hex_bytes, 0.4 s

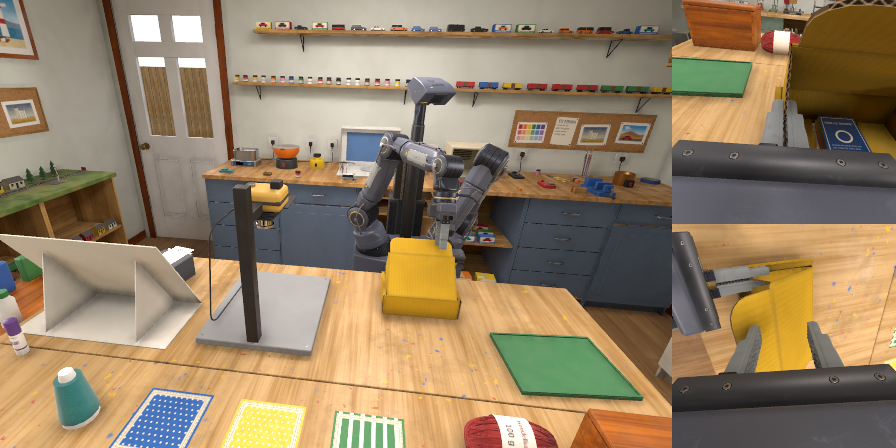R 320 433 897, -3 96 -29, -10 -29 -95, 49. L 366 541 891, -10 14 -99, -99 0 10, 2. Base. Camera 627, 1 39 92, 100 -3 0

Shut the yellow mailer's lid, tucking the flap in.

7FE753A009AF81A80E8C2800800800800800800FFF800800800
